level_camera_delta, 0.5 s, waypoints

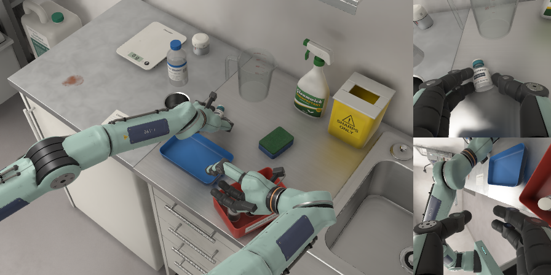R 6 1011 662, -70 44 56, 34 90 -28, 39, tips 0 -31 177, 15 30 179, -15 30 179. L 6 1173 1010, 30 70 64, 85 10 -51, 31, tips 0 29 177, 15 -25 178, -15 -24 178. Camera 1202, -2 78 62, 100 2 0

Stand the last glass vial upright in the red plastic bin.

R497502507500500500499t500500500i500500500m500500500 L498489495500500500483t500491497i500508498m500508498
